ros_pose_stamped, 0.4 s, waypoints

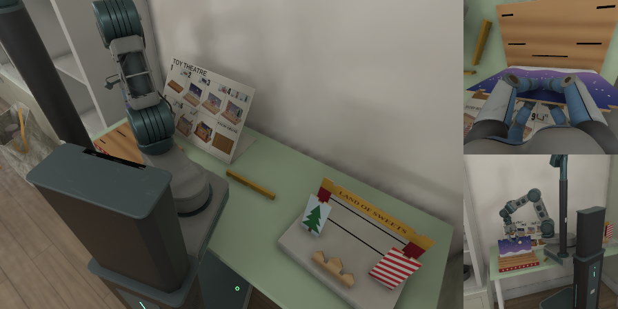R 376 337 179, -6 -20 -98, 90 41 -14, 17, tips 0 -18 156, 18 0 156, 0 18 157, -19 0 156. Base. Camera -351 -286 809, 67 23 -71, 33 -94 0
pose: {position: {x: 0.3757, y: 0.3367, z: 0.1794}, orientation: {x: 0.533, y: 0.840, z: -0.099, w: 0.028}}
gripper: {position: 0.0174}
thumb: {thumb_x: 0.0000, thumb_y: -0.0182, thumb_z: 0.1562}
index: {index_x: 0.0179, index_y: 0.0000, index_z: 0.1565}
middle: {middle_x: 0.0000, middle_y: 0.0182, middle_z: 0.1569}
ring: {ring_x: -0.0186, ring_y: 0.0000, ring_z: 0.1562}
base: {forward: 0.0000, left: 0.0000, turn_left: 0.000}

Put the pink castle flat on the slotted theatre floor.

pose: {position: {x: 0.3757, y: 0.3366, z: 0.1795}, orientation: {x: 0.533, y: 0.840, z: -0.099, w: 0.028}}
gripper: {position: 0.0378}
thumb: {thumb_x: 0.0000, thumb_y: -0.0283, thumb_z: 0.1575}
index: {index_x: 0.0289, index_y: 0.0000, index_z: 0.1577}
middle: {middle_x: 0.0000, middle_y: 0.0284, middle_z: 0.1580}
ring: {ring_x: -0.0296, ring_y: 0.0000, ring_z: 0.1573}
base: {forward: 0.0002, left: 0.0000, turn_left: 0.000}
